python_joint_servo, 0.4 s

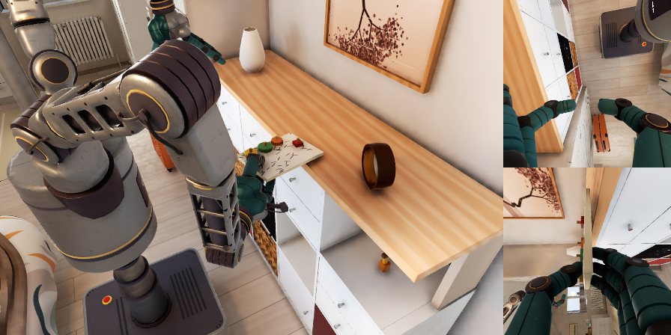R joints 49 45 -7 126 78 77 -6, 535 -264 1159, 65 76 -8, -5 -6 -100, 8, tips 0 -19 231, 37 18 234, 0 17 234, -37 17 234. L joints 14 -1 12 131 -26 48 7, 461 279 1301, 7 -1 -100, -99 14 -7, 44, tips 0 37 208, 37 -164 207, 0 -35 211, -37 -164 207. Torso joints 298. Camera 205 -1015 1834, 29 72 -64, 90 -43 -7
right.servo_j([0.852, 0.793, -0.122, 2.192, 1.355, 1.345, -0.098])
right.gripper.move(0.008)
right.move_thumb(0.000, -0.019, 0.231)
right.move_index(0.037, 0.018, 0.234)
right.move_middle(0.000, 0.017, 0.234)
right.move_ring(-0.037, 0.017, 0.234)
left.servo_j([0.242, -0.009, 0.215, 2.282, -0.454, 0.839, 0.119])
left.gripper.move(0.044)
left.move_thumb(0.000, 0.037, 0.208)
left.move_index(0.037, -0.164, 0.207)
left.move_middle(0.000, -0.035, 0.211)
left.move_ring(-0.037, -0.164, 0.207)
torso.move(0.298)

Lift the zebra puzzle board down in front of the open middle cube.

right.servo_j([0.947, 0.824, -0.204, 2.265, 1.224, 1.400, -0.231])
right.gripper.move(0.000)
right.move_thumb(0.000, 0.002, 0.221)
right.move_index(0.037, 0.005, 0.229)
right.move_middle(0.000, 0.005, 0.229)
right.move_ring(-0.037, 0.006, 0.230)
left.servo_j([0.242, -0.007, 0.215, 2.283, -0.458, 0.835, 0.122])
torso.move(0.299)
